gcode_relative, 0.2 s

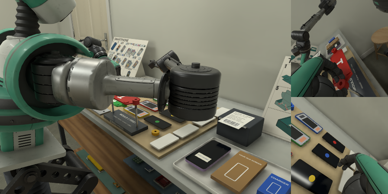R 542 -180 85, 0 -1 -100, 100 -1 0, 79, tips 15 0 125, 24 94 125, 6 93 125, -10 40 66, -22 39 60. L 353 59 145, 3 -19 -98, 1 98 -19, 18, tips 15 -29 124, 24 -62 125, 7 -62 126, -10 -39 59, -20 -38 54. Base. Camera -77 -699 437, 59 72 -37, 77 -64 -3

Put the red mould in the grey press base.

T1 G91 G1 X0.0 Y0.0 Z0.0 A0.0 B0.0 C0.0 S79.3
T2 G91 G1 X-0.7 Y0.0 Z-9.1 A0.0 B0.0 C0.0 S3.1
